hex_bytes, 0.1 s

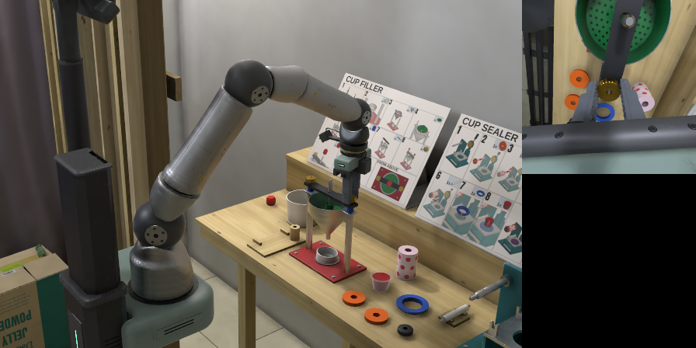R 231 844 1741, 0 100 0, 58 0 81, 27. Camera 1075, 0 41 91, 100 0 0

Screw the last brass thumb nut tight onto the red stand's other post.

8058058027FE802AAAFEE
